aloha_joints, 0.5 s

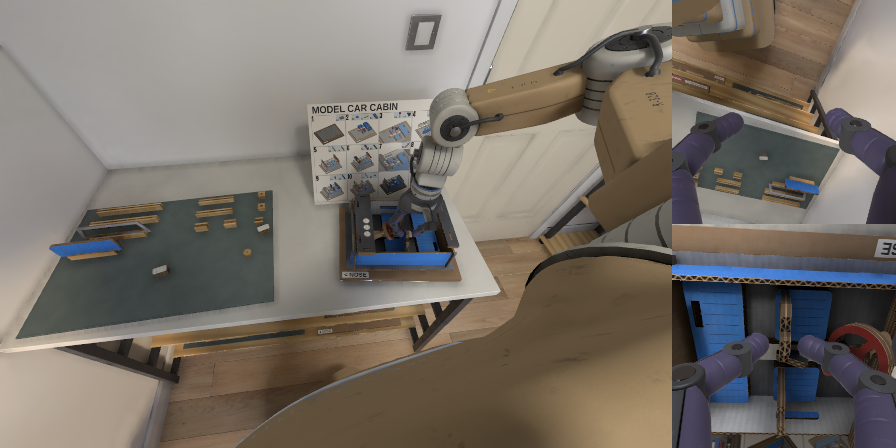R joints 98 62 -122 111 -65 -6 78, 323 -402 116, 2 0 -100, 52 85 1, 21, tips 0 -19 146, 0 18 146. L joints 10 143 49 129 -76 74 69, 180 297 503, 0 1 -100, 4 100 1, 60, tips 0 39 146, 0 -38 146. Torso joints 587. Base. Head -31 52. Camera 80 -40 650, 53 -32 -78, -52 -85 0
[0.173, 2.495, 0.849, 2.259, -1.332, 1.284, 1.198, 0.47, 0.000, 0.039, 0.146, 0.000, -0.038, 0.146, 1.711, 1.076, -2.121, 1.934, -1.126, -0.102, 1.370, 0.16, 0.000, -0.019, 0.146, 0.000, 0.018, 0.146, 0.587, 0.000, 0.000, 0.000, -0.549, 0.900]

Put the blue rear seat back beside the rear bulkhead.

[0.173, 2.495, 0.849, 2.259, -1.332, 1.283, 1.198, 0.48, 0.000, 0.039, 0.146, 0.000, -0.038, 0.146, 1.875, 1.118, -2.041, 2.022, -1.319, 0.017, 1.429, 0.17, 0.000, -0.019, 0.146, 0.000, 0.018, 0.146, 0.587, 0.000, 0.000, 0.000, -0.549, 0.899]
